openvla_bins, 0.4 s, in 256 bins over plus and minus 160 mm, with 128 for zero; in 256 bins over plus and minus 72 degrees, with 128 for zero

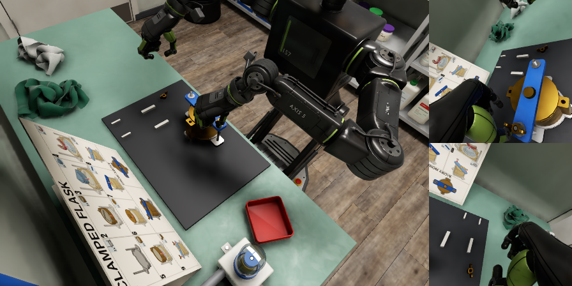R -165 -253 824, -8 58 81, -93 26 -28, 18, tips 17 24 107, 17 69 107, 6 44 74, -10 40 66, -21 39 60. L -15 -55 770, -7 58 81, 100 10 1, 22, tips 14 -21 124, 15 -71 126, 6 -43 74, -10 -40 66, -21 -39 59. Base. Camera 1618, 7 -57 -82

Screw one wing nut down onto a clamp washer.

128 128 128 128 128 128 47 128 128 128 128 128 128 128 128 128 128 128 128 128 128 128 120 120 133 128 128 128 50 129 127 128 128 128 128 128 128 128 128 128 128 128 128 128 128 128 128
